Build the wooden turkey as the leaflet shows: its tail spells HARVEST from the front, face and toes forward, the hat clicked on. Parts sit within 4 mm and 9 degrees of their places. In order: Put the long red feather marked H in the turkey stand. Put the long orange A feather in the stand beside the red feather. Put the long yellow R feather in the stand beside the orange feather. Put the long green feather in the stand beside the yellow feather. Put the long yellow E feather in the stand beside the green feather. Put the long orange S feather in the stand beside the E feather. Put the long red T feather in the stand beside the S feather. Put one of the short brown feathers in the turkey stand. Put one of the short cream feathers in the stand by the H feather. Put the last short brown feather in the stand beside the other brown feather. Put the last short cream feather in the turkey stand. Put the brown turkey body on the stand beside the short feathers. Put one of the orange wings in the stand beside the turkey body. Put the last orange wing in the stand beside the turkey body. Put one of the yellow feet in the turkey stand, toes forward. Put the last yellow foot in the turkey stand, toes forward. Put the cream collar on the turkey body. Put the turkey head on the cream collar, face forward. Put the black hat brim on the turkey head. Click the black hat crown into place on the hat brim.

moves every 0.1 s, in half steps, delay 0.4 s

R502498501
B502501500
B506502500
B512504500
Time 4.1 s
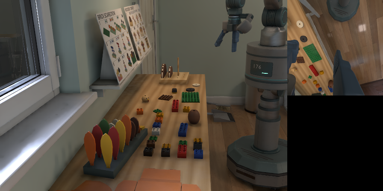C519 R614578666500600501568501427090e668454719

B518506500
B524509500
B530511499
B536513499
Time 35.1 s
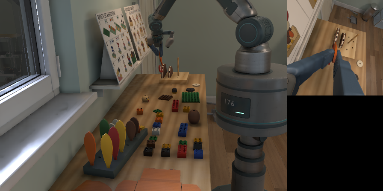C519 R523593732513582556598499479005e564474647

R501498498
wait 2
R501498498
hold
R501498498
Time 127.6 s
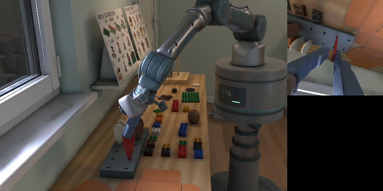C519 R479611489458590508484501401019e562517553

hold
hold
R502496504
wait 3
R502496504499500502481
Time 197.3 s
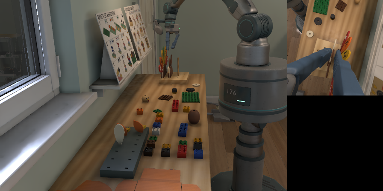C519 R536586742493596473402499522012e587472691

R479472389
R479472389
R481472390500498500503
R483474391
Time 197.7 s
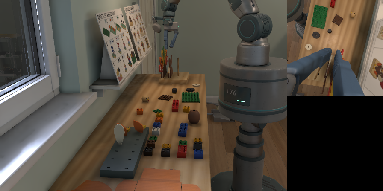C519 R532580719493596473402499522012e588462676

R481474390499498502500
R481476390500494504500
R480476391501490510500
R480476391505484515500
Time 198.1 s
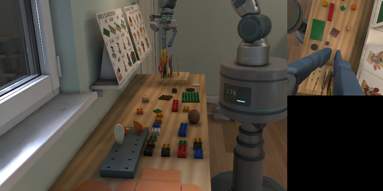C519 R528575696493596474402499521012e590454662

R480478391509478520500
R479480389510474522500
R478482390510472522500
R478484390512472522500
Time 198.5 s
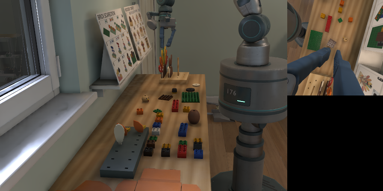C519 R523570673490596475401494516015e595449650

R478486390512472522500
R477486388514474520500
R476490389515474521500
R476492389515472521500
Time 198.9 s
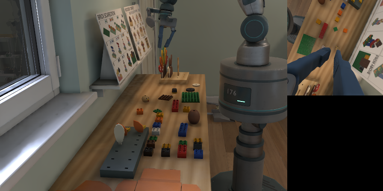C519 R518567650480596480402479496015e602445639

R478494390515472521500
R478498390516474519500
R477502388517474518500
R477506388519474519500
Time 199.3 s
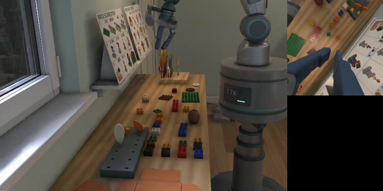C519 R513565627470594487409467475015e606444631

R477508388519474519500
R477512388519474519500
R476516389520474517500
R478524390520474517500
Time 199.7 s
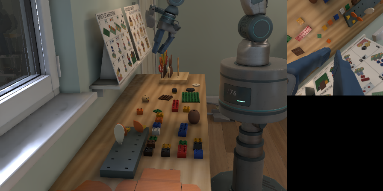C519 R508566604460591492420461454015e604444624

R477528392523476516500
R479532396523476516500
R478538398523476516500
R479542400524476515500
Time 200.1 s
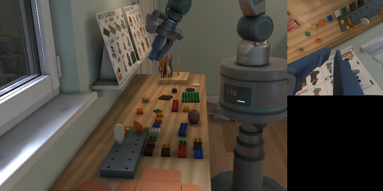C519 R503569581450587497436461434015e596448612

R478546402526478516500
R476548405526478516500
R473552406527478514500
R469554408527480514500
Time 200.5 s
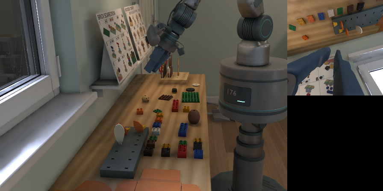C519 R499577559441581502452467418015e587457595

R466556414527480514500
R460558419526482511500
R455560428524484510500
R453560443518488509500
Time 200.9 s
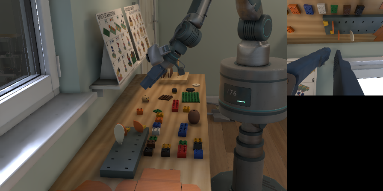C519 R493588538433574508468481407015e580471577

R454554460512490507500
R457544478507494504500
R462534493
R473522502
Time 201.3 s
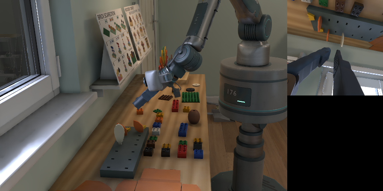C519 R485601521426566512481497402015e574491563

R482512506
R491504504
hold
hold
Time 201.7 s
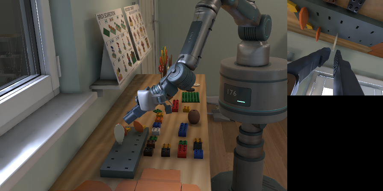C519 R476610516424564513484501401015e569501560

hold
hold
hold
R501498506
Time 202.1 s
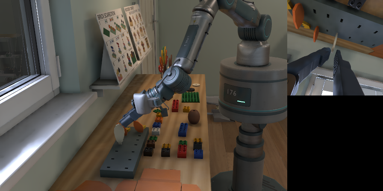C519 R475611517424564513484500401015e569502560

R503498507
hold
R501496503
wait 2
R498500503
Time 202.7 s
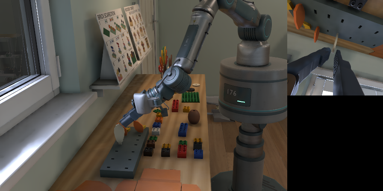C519 R475611517424564513484500401015e569502560

R493506503
R485514505
R477520507
R473520509
R475518510
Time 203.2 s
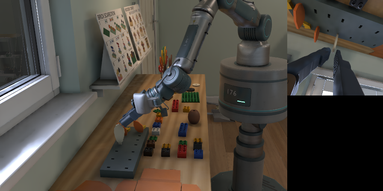C519 R474612517424564513484500401015e568503560

R483512508
R491508506
R498500503
hold
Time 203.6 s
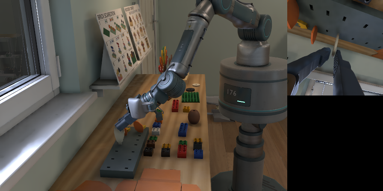C519 R469616519424564513484501401015e565508560

R501498503
hold
R501498503500500500485
hold
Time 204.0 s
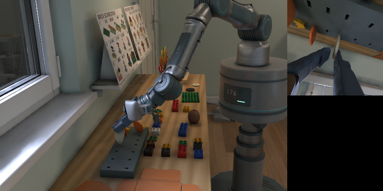C519 R467618519424564513484500401015e564509561

hold
hold
hold
hold
R502488501
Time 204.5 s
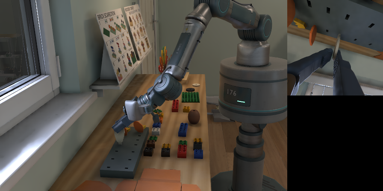C519 R467618519424564513484500401005e564509561

R502476501
R503464502
R502454504
R504440505498500499500
R506426509497502498500
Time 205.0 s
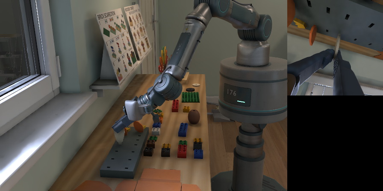C519 R467617519424564513484500401005e564508561

R514416520491506495500
R522414532487510494500
R533420549482514491500
R544430562478518489500
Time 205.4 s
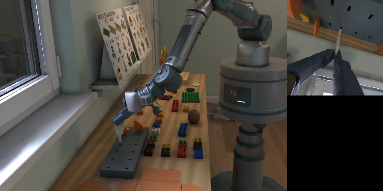C519 R467606520424564512484500401005e566499564

R552442576475520487500
R560454586473522486500
R563468593474526484500
R567480593474526484500
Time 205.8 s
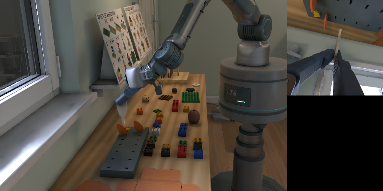C519 R473590527428569510477490403005e572481574

R566488595474526484500
R567492597475528483500
R566498599475528483500
R564502598477528484500
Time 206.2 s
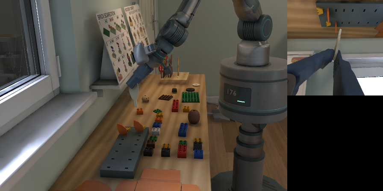C519 R485581545436577507460475412005e580465588

R560506600478528482500
R558506601478530482500
R556508604481530481500
R554510603481530481500
